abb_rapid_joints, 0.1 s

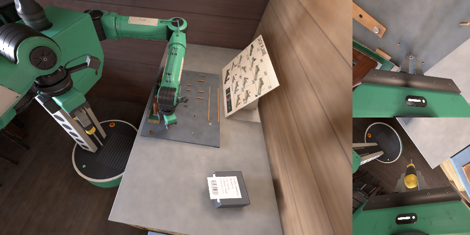R joints 117 60 -78 127 -56 108 5, 375 -257 335, 0 1 -100, 94 -35 -1, 28. L joints 91 17 -103 98 89 -78 -59, 540 -3 24, 1 1 -100, 64 -77 0, 11. Torso joints 614. Base. Camera 694 -435 716, -15 57 -81, 95 31 4
T_ROB_R: MoveAbsJ [117.2,60.2,-78.2,127.2,-56.1,107.9,4.5], vmax, fine, tool0;
T_ROB_R: g_MoveTo 28.5;
T_ROB_L: MoveAbsJ [91.0,17.1,-103.0,97.9,88.6,-77.7,-59.4], vmax, fine, tool0;
T_ROB_L: g_MoveTo 10.9;
Set_torso [614.3];
Set_base [0.0,0.0,0.0];

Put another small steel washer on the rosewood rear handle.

T_ROB_R: MoveAbsJ [117.8,59.8,-77.9,126.4,-55.3,108.5,4.6], vmax, fine, tool0;
T_ROB_R: g_MoveTo 0.2;
T_ROB_L: MoveAbsJ [93.4,17.1,-103.2,98.4,91.0,-78.0,-59.6], vmax, fine, tool0;
T_ROB_L: g_MoveTo 0.9;
Set_torso [607.2];
Set_base [0.1,0.0,0.0];
